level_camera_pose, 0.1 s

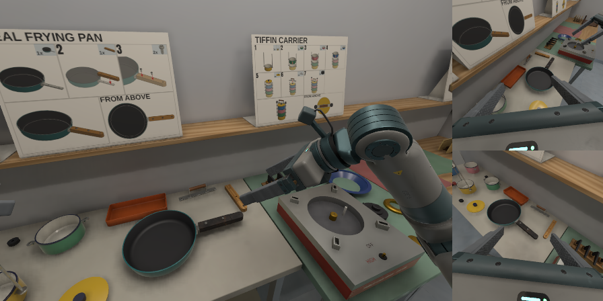R 85 299 379, -58 71 41, 59 1 81, 128. L -430 243 269, 51 58 63, 83 -14 -54, 128. Base. Head 5 28. Camera 563, 0 47 88, 100 0 0
R521575345442571541559501581128 L393561317551558563583486446128 B500500500 E500500

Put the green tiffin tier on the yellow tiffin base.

B489519520
